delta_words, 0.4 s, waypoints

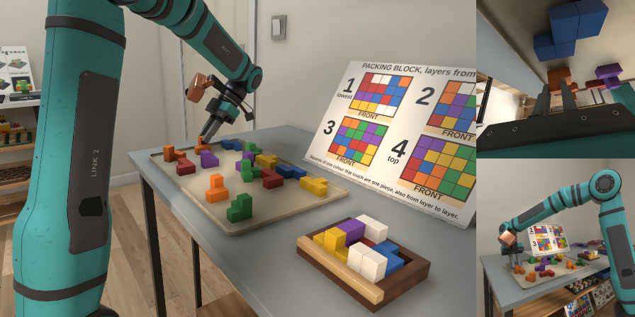R -101 275 911, -55 77 -33, 51 0 -86, 21. Camera 321, 0 35 94, 100 0 0

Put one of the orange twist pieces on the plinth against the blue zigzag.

R right 5 up 48 near 9 tipnear 1 cw 5 tipright 1 close 21
